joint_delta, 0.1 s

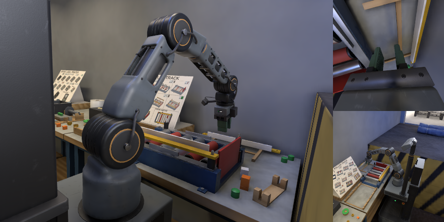R joints 10 25 93 3 49 -102, 576 -81 108, 23 1 -97, 97 0 23, 30. Torso joints 434. Base. Camera -223 -362 299, 79 59 -17, 60 -80 6

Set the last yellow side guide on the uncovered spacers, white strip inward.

R506596374509499489501 B500500500
